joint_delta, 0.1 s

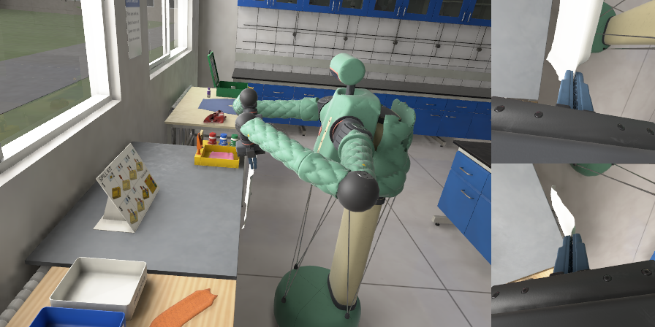R joints 76 30 -64 129 101 -96 10, 496 38 377, -20 26 -95, -98 -1 20, 2. L joints 107 80 -97 132 118 -90 -34, 495 341 377, -20 -26 -94, -98 0 21, 3. Torso joints 760. Base. Camera 544 1641 978, -1 -91 -42, -100 -2 8

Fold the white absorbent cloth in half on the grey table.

R499505502502503499497498 L499503500499499498497502 B500500500
